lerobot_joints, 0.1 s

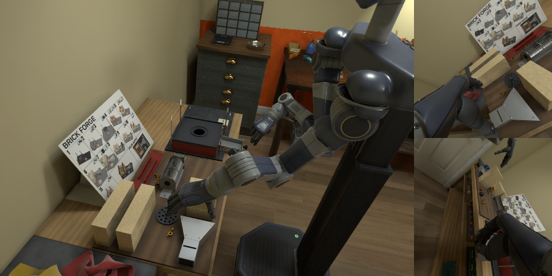R joints 85 -35 -21 118 35 -101 -131, 285 -191 64, 35 0 -94, 45 87 17, 2, tips 15 35 124, 24 52 126, 6 51 125, -10 40 66, -22 39 60. L joints -6 31 53 106 3 -100 -48, 451 380 193, 0 0 -100, -100 0 0, 96, tips 15 12 123, 21 -106 124, 4 -106 125, -13 -107 122, -28 -104 102. Torso joints 669. Base. Camera 355 881 832, 12 -80 -59, -98 -21 8
{"right_j1.pos": 84.7, "right_j2.pos": -35.4, "right_j3.pos": -20.8, "right_j4.pos": 117.5, "right_j5.pos": 35.1, "right_j6.pos": -101.3, "right_j7.pos": -131.2, "right_grip.pos": 2, "right_thumb_x.pos": 15.4, "right_thumb_y.pos": 34.8, "right_thumb_z.pos": 124.3, "right_index_x.pos": 23.7, "right_index_y.pos": 52.1, "right_index_z.pos": 125.8, "right_middle_x.pos": 6.2, "right_middle_y.pos": 51.2, "right_middle_z.pos": 125.5, "right_ring_x.pos": -9.7, "right_ring_y.pos": 40.1, "right_ring_z.pos": 66.1, "right_little_x.pos": -21.7, "right_little_y.pos": 38.6, "right_little_z.pos": 59.8, "left_j1.pos": -5.7, "left_j2.pos": 30.7, "left_j3.pos": 52.9, "left_j4.pos": 106.4, "left_j5.pos": 2.8, "left_j6.pos": -99.9, "left_j7.pos": -47.6, "left_grip.pos": 100, "left_thumb_x.pos": 15.0, "left_thumb_y.pos": 12.0, "left_thumb_z.pos": 123.1, "left_index_x.pos": 21.1, "left_index_y.pos": -105.7, "left_index_z.pos": 124.2, "left_middle_x.pos": 4.0, "left_middle_y.pos": -106.2, "left_middle_z.pos": 125.3, "left_ring_x.pos": -12.5, "left_ring_y.pos": -106.9, "left_ring_z.pos": 121.5, "left_little_x.pos": -28.1, "left_little_y.pos": -104.4, "left_little_z.pos": 102.2, "t1.pos": 668.8, "forward.pos": 0.0, "left.pos": 0.0, "turn_left.pos": 0.0}

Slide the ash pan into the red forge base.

{"right_j1.pos": 85.2, "right_j2.pos": -35.5, "right_j3.pos": -20.9, "right_j4.pos": 117.1, "right_j5.pos": 34.8, "right_j6.pos": -101.2, "right_j7.pos": -131.8, "right_grip.pos": 0, "right_thumb_x.pos": 15.4, "right_thumb_y.pos": 39.9, "right_thumb_z.pos": 124.3, "right_index_x.pos": 23.5, "right_index_y.pos": 51.3, "right_index_z.pos": 125.6, "right_middle_x.pos": 6.2, "right_middle_y.pos": 50.7, "right_middle_z.pos": 125.4, "right_ring_x.pos": -9.7, "right_ring_y.pos": 40.2, "right_ring_z.pos": 65.6, "right_little_x.pos": -21.5, "right_little_y.pos": 38.6, "right_little_z.pos": 59.8, "left_j1.pos": -5.6, "left_j2.pos": 30.8, "left_j3.pos": 52.9, "left_j4.pos": 106.4, "left_j5.pos": 2.8, "left_j6.pos": -100.0, "left_j7.pos": -47.6, "left_grip.pos": 100, "left_thumb_x.pos": 15.0, "left_thumb_y.pos": 12.0, "left_thumb_z.pos": 123.1, "left_index_x.pos": 21.1, "left_index_y.pos": -105.7, "left_index_z.pos": 124.2, "left_middle_x.pos": 4.0, "left_middle_y.pos": -106.2, "left_middle_z.pos": 125.3, "left_ring_x.pos": -12.5, "left_ring_y.pos": -106.9, "left_ring_z.pos": 121.5, "left_little_x.pos": -28.1, "left_little_y.pos": -104.4, "left_little_z.pos": 102.2, "t1.pos": 668.3, "forward.pos": 0.2, "left.pos": 0.0, "turn_left.pos": 0.0}
